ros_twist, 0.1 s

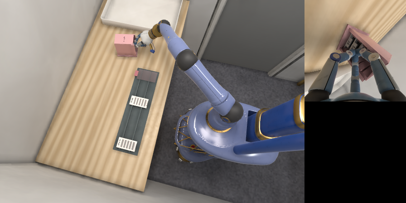R 659 -363 75, 68 13 -72, 71 14 69, 0, tips 0 -7 147, 7 3 148, -6 3 148. Base. Camera 370 315 1106, 9 -30 -95, -97 -24 -1

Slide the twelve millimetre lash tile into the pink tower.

twist: {linear: {x: -0.135, y: -0.004, z: 0.028}, angular: {x: 0.00, y: 0.00, z: 0.00}}
gripper: {position: 0.000}
thumb: {thumb_x: 0.000, thumb_y: -0.021, thumb_z: 0.007}
index: {index_x: 0.018, index_y: 0.014, index_z: 0.005}
middle: {middle_x: -0.015, middle_y: 0.015, middle_z: 0.004}
cmd_vel: {linear: {x: 0.000, y: 0.000}, angular: {z: 0.00}}
